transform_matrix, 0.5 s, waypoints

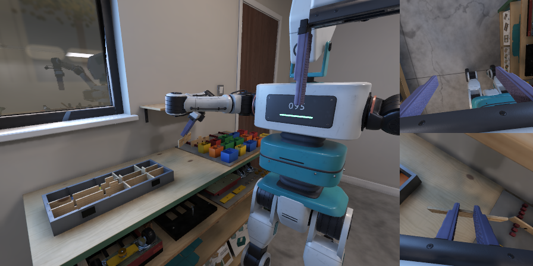R 89 -616 157, 24 -52 -82, -90 -43 0, 31. L 414 150 413, 0 0 -100, 0 -100 0, 128. Base. Camera 793 185 443, -70 -67 -26, -69 73 -2
right matrix: 0.353 -0.904 0.241 0.089 -0.741 -0.428 -0.518 -0.616 0.572 0.005 -0.820 0.157; gripper: 0.031
left matrix: 1.000 0.001 0.001 0.414 0.001 -1.000 0.002 0.150 0.001 -0.002 -1.000 0.413; gripper: 0.128
base: 0.000 0.000 0.000

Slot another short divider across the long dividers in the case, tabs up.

right matrix: 0.603 -0.678 0.419 0.287 -0.557 -0.735 -0.387 -0.583 0.570 0.000 -0.821 0.157; gripper: 0.020
left matrix: 1.000 0.001 0.000 0.414 0.001 -1.000 0.000 0.150 0.000 0.000 -1.000 0.413
